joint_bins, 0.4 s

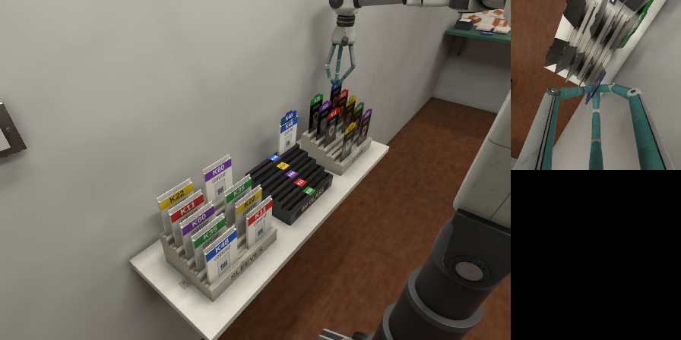R joints 84 65 -93 69 90 -82 4, 562 -623 254, -2 0 -100, 100 0 -2, 0, tips 0 -7 199, 5 3 199, -4 3 199. Torso joints 480. Base. Camera 65 448 698, 51 -61 -60, -76 -65 0

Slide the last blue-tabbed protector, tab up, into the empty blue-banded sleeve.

153 131 126 133 130 105 130 14 128 128 128 128 128 128 128 128 128 126 128 128 128
